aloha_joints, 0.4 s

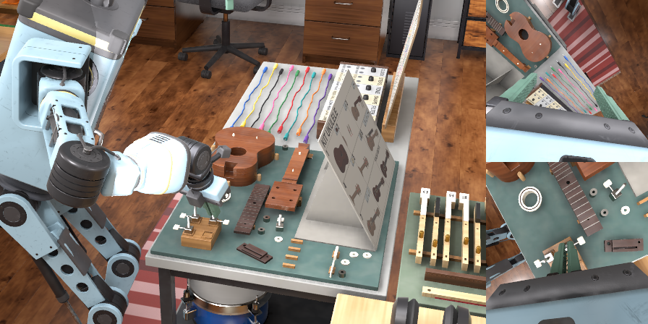R joints 105 76 -105 133 -105 50 -3, 379 -255 876, 20 37 -91, 88 -48 0, 4. L joints 151 58 -90 115 123 -110 87, 366 282 1210, 0 0 -100, -42 91 0, 110. Torso joints 439. Base. Camera 494 -1782 1878, -3 87 -49, 100 4 1
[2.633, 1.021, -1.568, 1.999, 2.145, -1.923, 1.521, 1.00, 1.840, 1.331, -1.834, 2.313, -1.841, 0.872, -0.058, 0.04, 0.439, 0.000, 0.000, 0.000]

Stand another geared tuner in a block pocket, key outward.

[2.633, 1.019, -1.569, 1.996, 2.144, -1.923, 1.520, 1.00, 1.830, 1.328, -1.838, 2.301, -1.843, 0.860, -0.066, 0.00, 0.439, 0.000, 0.000, 0.000]
